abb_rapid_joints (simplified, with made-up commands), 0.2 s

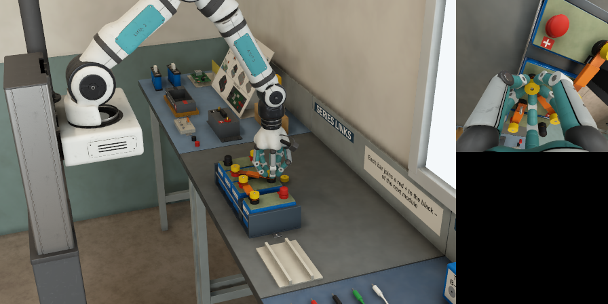R joints 0 43 109 0 28 -147, 558 -3 970, 0 0 -100, -83 56 0, 22, tips 0 -20 147, 18 -6 146, 11 15 147, -10 16 147, -18 -6 147. Torso joints 862. Base. Camera -42 -1555 1858, 26 86 -44, 95 -30 -3
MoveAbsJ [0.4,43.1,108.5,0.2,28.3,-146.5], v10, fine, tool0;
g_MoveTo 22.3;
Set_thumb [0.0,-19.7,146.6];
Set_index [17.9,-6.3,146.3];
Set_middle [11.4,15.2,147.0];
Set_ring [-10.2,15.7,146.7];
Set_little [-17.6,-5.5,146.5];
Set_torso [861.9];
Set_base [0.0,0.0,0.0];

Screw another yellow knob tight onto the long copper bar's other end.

MoveAbsJ [0.5,43.1,108.5,0.2,28.3,-120.1], v10, fine, tool0;
g_MoveTo 7.3;
Set_thumb [0.0,-8.7,141.6];
Set_index [3.9,-0.3,138.3];
Set_middle [0.4,1.2,138.0];
Set_ring [-2.2,1.7,138.7];
Set_little [-1.6,-1.5,138.5];
